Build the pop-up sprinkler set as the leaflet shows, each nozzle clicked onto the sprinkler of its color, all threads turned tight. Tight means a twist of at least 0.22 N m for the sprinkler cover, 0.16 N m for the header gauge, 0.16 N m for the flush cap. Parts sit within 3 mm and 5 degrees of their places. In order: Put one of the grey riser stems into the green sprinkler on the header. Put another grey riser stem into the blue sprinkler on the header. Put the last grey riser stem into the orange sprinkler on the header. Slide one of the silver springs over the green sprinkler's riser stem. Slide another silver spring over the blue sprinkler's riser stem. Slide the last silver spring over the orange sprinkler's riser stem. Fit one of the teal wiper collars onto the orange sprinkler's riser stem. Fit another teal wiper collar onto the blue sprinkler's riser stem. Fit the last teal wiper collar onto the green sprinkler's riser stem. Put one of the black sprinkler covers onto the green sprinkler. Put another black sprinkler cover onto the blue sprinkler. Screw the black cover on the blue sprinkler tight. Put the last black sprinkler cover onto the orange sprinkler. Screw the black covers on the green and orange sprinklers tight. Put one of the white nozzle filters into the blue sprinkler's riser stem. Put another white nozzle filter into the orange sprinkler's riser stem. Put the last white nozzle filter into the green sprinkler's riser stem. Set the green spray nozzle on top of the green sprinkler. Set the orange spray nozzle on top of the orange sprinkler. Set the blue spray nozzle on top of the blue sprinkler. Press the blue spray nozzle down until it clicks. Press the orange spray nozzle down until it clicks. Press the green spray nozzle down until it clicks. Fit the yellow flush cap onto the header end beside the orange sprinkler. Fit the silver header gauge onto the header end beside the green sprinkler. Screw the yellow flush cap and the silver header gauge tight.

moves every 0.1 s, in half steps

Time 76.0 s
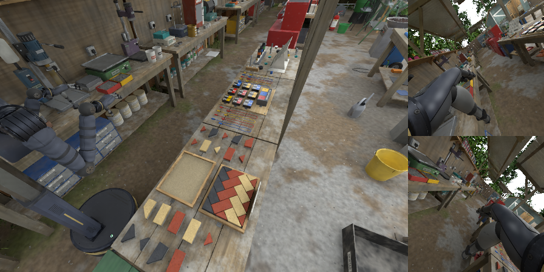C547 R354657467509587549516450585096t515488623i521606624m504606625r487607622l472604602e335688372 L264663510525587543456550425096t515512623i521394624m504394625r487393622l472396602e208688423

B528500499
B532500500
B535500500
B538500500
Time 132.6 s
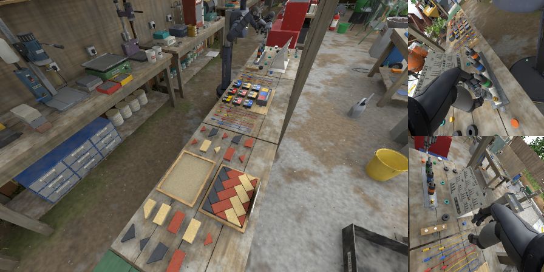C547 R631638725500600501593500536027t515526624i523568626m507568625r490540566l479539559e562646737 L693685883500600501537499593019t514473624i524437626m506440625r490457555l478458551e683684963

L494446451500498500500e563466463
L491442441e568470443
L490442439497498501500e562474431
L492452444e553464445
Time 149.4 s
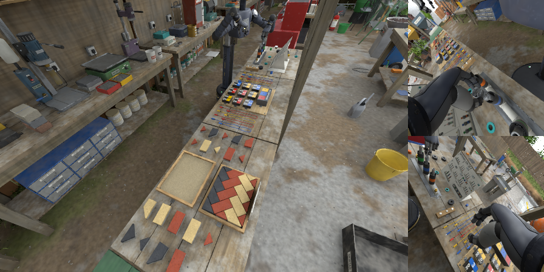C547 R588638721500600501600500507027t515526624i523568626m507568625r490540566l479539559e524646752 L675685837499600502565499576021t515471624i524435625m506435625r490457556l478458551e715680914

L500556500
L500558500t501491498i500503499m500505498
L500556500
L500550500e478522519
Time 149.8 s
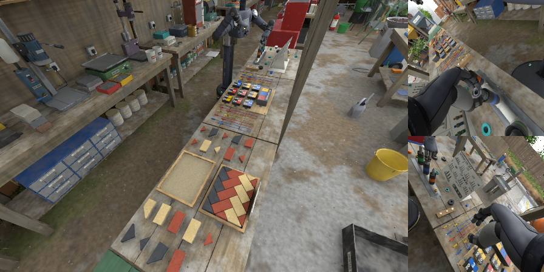C547 R588638721500600501600500507027t515526624i523568626m507568625r490540566l479539559e524646752 L675697837499600502565499576021t515471624i524435625m506435625r490457556l478458551e710684920

L500540500t500491498
L500524500
L500512500
hold
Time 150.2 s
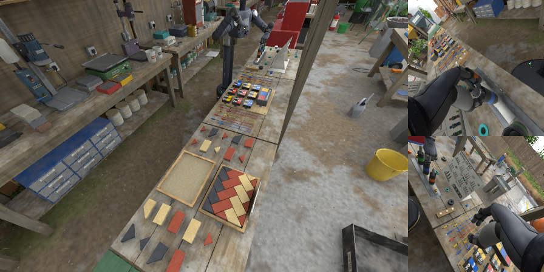C547 R588638721500600501600500507027t515526624i523568626m507568625r490540566l479539559e524646752 L675702837499600502565499576021t515471624i524435625m506435625r490457556l478458551e708687923

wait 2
Lt500495499i499502500m500503499
Lt501500500i500500501m500501500
Lt500502500i500498500m500498500
Lt500503500i500497500m500497500
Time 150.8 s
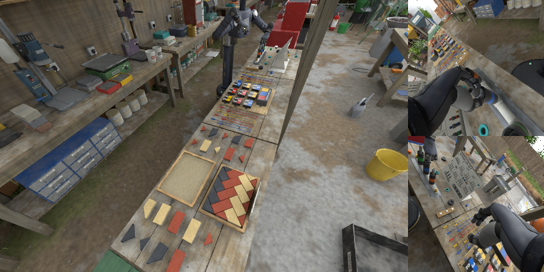C547 R588638721500600501600500507027t515526624i523568626m507568625r490540566l479539559e524646752 L675702837499600502565499576024t515473625i524434625m506434626r490457556l478458551e708687922

Lt500503500i500496500m500496500
Lt500504500i500497500r500500501l500500501
Lm500498500r500502503
Li500499500r500503504l501502505
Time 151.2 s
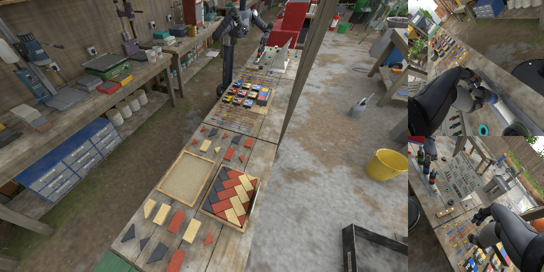C547 R588638721500600501600500507027t515526624i523568626m507568625r490540566l479539559e524646752 L675702837499600502565499576032t515477625i524431625m506430626r490458557l478458552e708687922

Li500499500r500502506l500501503
Lr500500504l501503504
Lr500500502l501502503
Lr500500502l501501503
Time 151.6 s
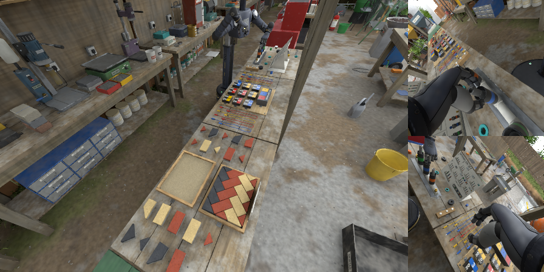C547 R588638721500600501600500507027t515526624i523568626m507568625r490540566l479539559e524646752 L675702837499600502565499576033t515478625i524430625m506429625r490459563l479462557e708687922

L500490500r500500502
L499468502r500500502
L499448502r500500502l500500501
L502436501
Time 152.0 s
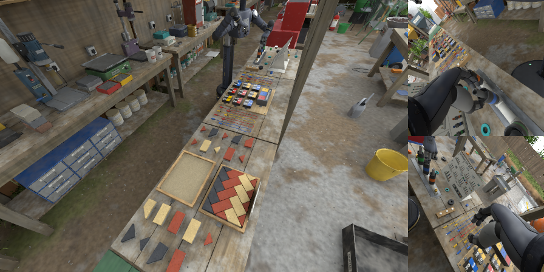C547 R588638721500600501600500507027t515526624i523568626m507568625r490540566l479539559e524646752 L675696838499600502565499576033t515478625i524430625m506429625r490460565l479461559e710685920

L522442505502492501500t500505500i500494500m500494500
L553464515500480500500
L577486524500472500500
L594500529500466500500
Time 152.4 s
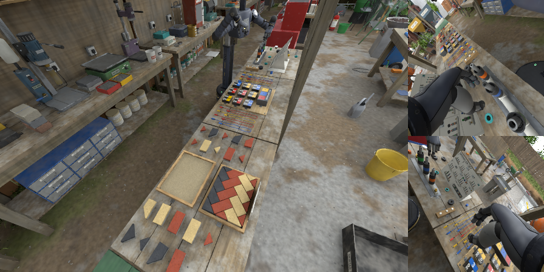C547 R588638721500600501600500507027t515526624i523568626m507568625r490540566l479539559e524646752 L685687840499600502554499584043t515482625i524424625m506424626r490460566l479462559e713679925

L601508530500464500500
L601512530500464500500
L600514527499464497500e483480558
L601516528499464497500
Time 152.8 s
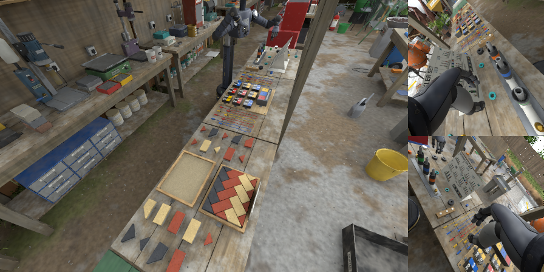C547 R588638721500600501600500507027t515526624i523568626m507568625r490540566l479539559e524646752 L707689847499600501529499596044t515482625i524424625m506424626r490460566l479462559e710673940

L602518526500464500500
L601518524500464500500
L601520519501464498500
L601524515501464498500
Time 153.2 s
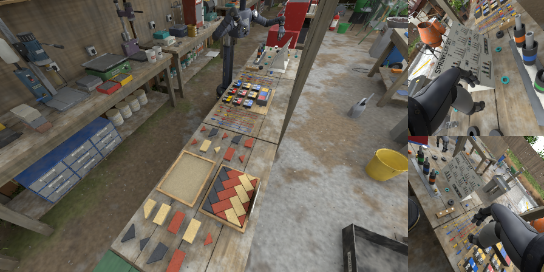C547 R588638721500600501600500507027t515526624i523568626m507568625r490540566l479539559e524646752 L730694852498600501502499600044t515482625i524424625m506424626r490460566l479462559e708670946

L601526508499464497500
L600530501499466497500
L599534494499466497500
L599536490501464498500
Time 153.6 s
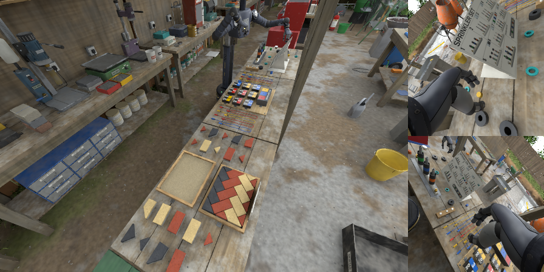C547 R588638721500600501600500507027t515526624i523568626m507568625r490540566l479539559e524646752 L752700853499600500475500597044t515482625i524424625m506424626r490460566l479462559e709673942

L598536487501464498500
L596538486499464497500
L594538485499464497500
L595536484501464498500
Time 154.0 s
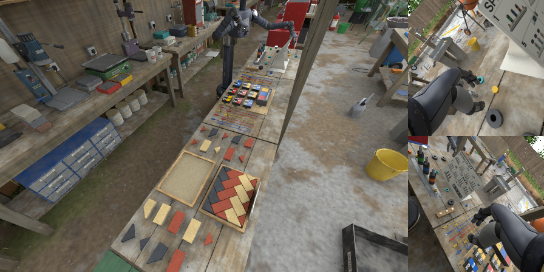C547 R588638721500600501600500507027t515526624i523568626m507568625r490540566l479539559e524646752 L774708851499600499449500586044t515482625i524424625m506424626r490460566l479462559e712677931

L591534484501466498500
L579530485499470497500
L567526488500476496500
L555520490502480496500
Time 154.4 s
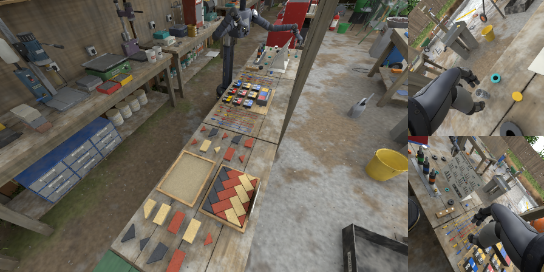C547 R588638721500600501600500507027t515526624i523568626m507568625r490540566l479539559e524646752 L792716849499600499431500573044t515482625i524424625m506424626r490460566l479462559e716677917

L536512492501486498500
L516504494
hold
hold
